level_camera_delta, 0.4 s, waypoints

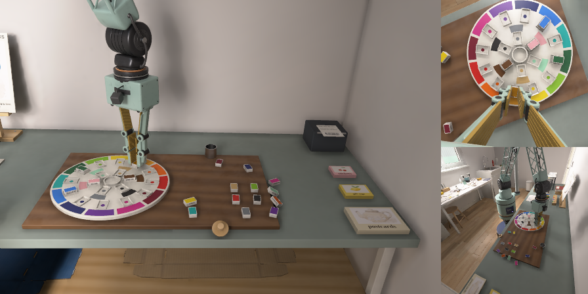R -221 514 941, 0 100 0, -89 0 46, 18. Base. Camera 566, 2 45 89, 100 -5 0

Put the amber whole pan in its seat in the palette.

R500500500500500500510 B500500500
